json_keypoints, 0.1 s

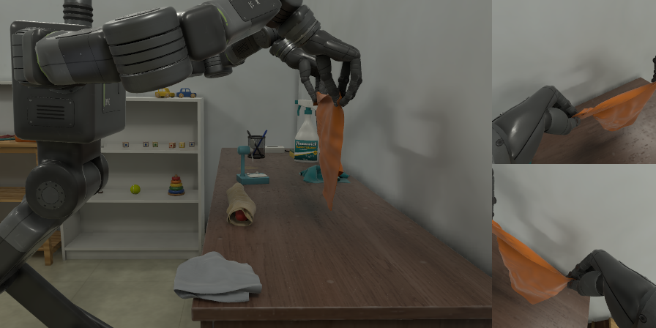R 589 -199 1093, 17 8 -98, 98 7 18, 0, tips 14 42 125, 25 50 126, 4 48 126, -13 47 121, -27 49 109. L 590 19 1092, 6 -36 -93, -100 2 -8, 0, tips 14 -42 124, 17 -53 126, 3 -48 125, -13 -47 122, -27 -49 110. Base. Camera 374 -993 1108, 4 98 -18, 100 -3 1
{"right": {"points": [568.4, -209.4, 1210.8, 579.1, -200.2, 1091.2, 598.7, -198.8, 1094.7], "thumb": [14.5, 42.2, 125.2], "index": [24.5, 49.6, 125.5], "middle": [3.7, 48.3, 126.0], "ring": [-12.8, 46.8, 121.1], "little": [-27.4, 49.0, 109.5]}, "left": {"points": [581.9, 61.8, 1203.9, 579.7, 19.3, 1091.3, 599.6, 18.8, 1092.9], "thumb": [13.8, -41.8, 124.1], "index": [17.5, -52.7, 126.1], "middle": [3.2, -48.3, 124.9], "ring": [-12.5, -46.6, 121.8], "little": [-27.1, -49.2, 109.6]}, "base": [0.0, 0.0, 0.000]}

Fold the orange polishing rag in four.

{"right": {"points": [568.4, -209.9, 1210.8, 579.1, -200.7, 1091.2, 598.7, -199.2, 1094.8], "thumb": [17.4, 65.5, 115.9], "index": [19.2, 37.3, 120.3], "middle": [4.6, 41.6, 122.7], "ring": [-12.8, 46.7, 121.1], "little": [-27.3, 49.0, 109.5]}, "left": {"points": [586.2, 75.1, 1197.7, 580.0, 18.9, 1091.3, 599.9, 18.7, 1092.1], "thumb": [17.5, -62.0, 115.3], "index": [19.3, -36.7, 120.0], "middle": [4.3, -44.3, 122.6], "ring": [-12.6, -46.6, 121.8], "little": [-27.5, -49.6, 109.5]}}
